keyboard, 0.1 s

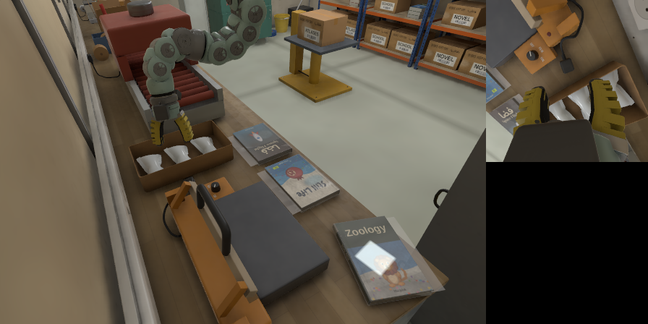R -219 429 624, 6 96 -26, -100 4 -5, 55. Camera 630, -4 64 77, 100 7 0

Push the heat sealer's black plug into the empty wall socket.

> f8 x1
